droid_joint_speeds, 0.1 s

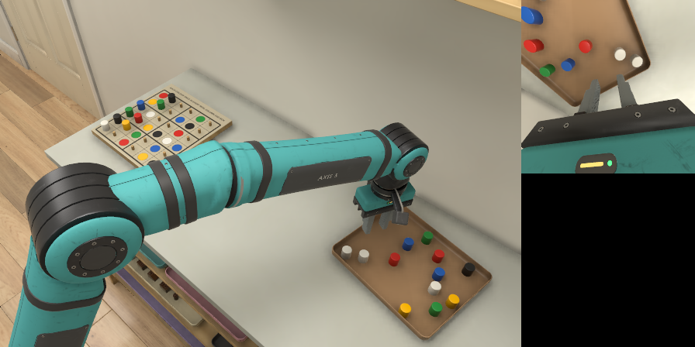R joints -2 21 87 0 72 -79, 857 31 81, 0 0 -100, -99 15 0, 30. Camera 364 -394 886, 31 61 -73, 89 -45 0

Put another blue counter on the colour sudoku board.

[0.24, 0.21, -0.32, 0.01, 0.09, -0.20, 0.72]
